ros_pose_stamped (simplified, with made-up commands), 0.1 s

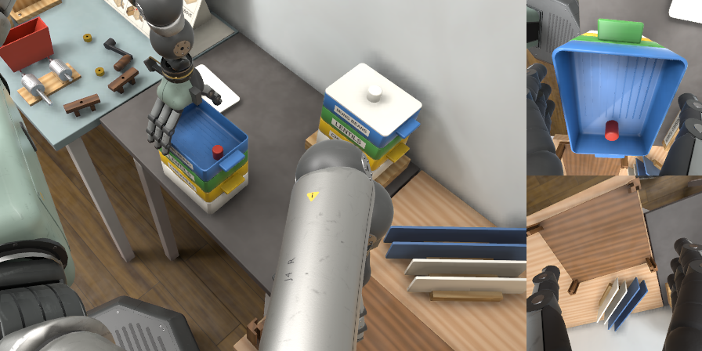R 448 -291 303, 0 0 -100, 0 100 0, 126, tips 0 -75 145, 23 74 147, 0 74 147, -23 74 147. L 413 191 181, 1 -1 -100, 95 30 1, 126, tips 0 84 140, 23 -81 143, 0 -80 143, -23 -80 143. Base. Camera 217 -479 1028, 27 47 -84, 88 -47 2
right_pose: {position: {x: 0.4481, y: -0.2911, z: 0.3026}, orientation: {x: 0.000, y: -1.000, z: 0.000, w: 0.001}}
right_gripper: {position: 0.1261}
right_thumb: {thumb_x: 0.0000, thumb_y: -0.0753, thumb_z: 0.1451}
right_index: {index_x: 0.0230, index_y: 0.0736, index_z: 0.1467}
right_middle: {middle_x: 0.0000, middle_y: 0.0736, middle_z: 0.1467}
right_ring: {ring_x: -0.0230, ring_y: 0.0736, ring_z: 0.1467}
left_pose: {position: {x: 0.4130, y: 0.1910, z: 0.1811}, orientation: {x: 0.590, y: 0.807, z: -0.002, w: 0.009}}
left_gripper: {position: 0.1261}
left_thumb: {thumb_x: 0.0000, thumb_y: 0.0842, thumb_z: 0.1402}
left_index: {index_x: 0.0230, index_y: -0.0811, index_z: 0.1427}
left_middle: {middle_x: 0.0000, middle_y: -0.0802, middle_z: 0.1427}
left_ring: {ring_x: -0.0230, ring_y: -0.0802, ring_z: 0.1426}
base: {forward: 0.0000, left: 0.0000, turn_left: 0.000}

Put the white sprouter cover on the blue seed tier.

right_pose: {position: {x: 0.4481, y: -0.2910, z: 0.3026}, orientation: {x: 0.000, y: -1.000, z: 0.000, w: 0.002}}
left_pose: {position: {x: 0.4130, y: 0.1914, z: 0.1854}, orientation: {x: 0.590, y: 0.807, z: -0.002, w: 0.009}}
left_thumb: {thumb_x: 0.0000, thumb_y: 0.0833, thumb_z: 0.1409}
left_index: {index_x: 0.0230, index_y: -0.0802, index_z: 0.1425}
left_middle: {middle_x: 0.0000, middle_y: -0.0803, middle_z: 0.1426}
left_ring: {ring_x: -0.0230, ring_y: -0.0804, ring_z: 0.1425}
